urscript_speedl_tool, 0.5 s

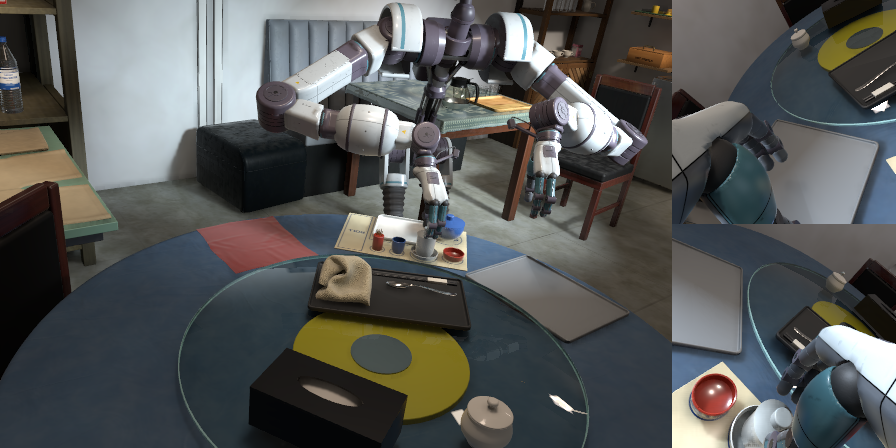R 332 695 1485, 0 100 0, 11 0 -99, 45, tips 22 25 153, 30 90 154, 6 91 154. L 602 588 1472, 0 100 -1, 4 1 100, 77, tips 21 -9 153, 30 -106 155, 6 -106 155. Base. Camera 794, 4 43 90, 100 -9 0

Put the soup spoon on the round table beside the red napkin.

speedl(in_tool([-0.005, 0.018, -0.065, 0.00, 0.00, 0.01]), a=5) # right
rq_move(159) # right
set_thumb([0.000, 0.000, 0.000]) # right
set_index([0.000, 0.000, 0.000]) # right
set_middle([0.000, 0.000, 0.000]) # right
speedl(in_tool([0.000, 0.000, 0.000, 0.00, 0.00, 0.00]), a=5) # left
rq_move(89) # left
set_thumb([0.000, 0.000, 0.000]) # left
set_index([0.000, 0.000, 0.000]) # left
set_middle([0.000, 0.000, 0.000]) # left
set_base([0.000, 0.000, 0.000])
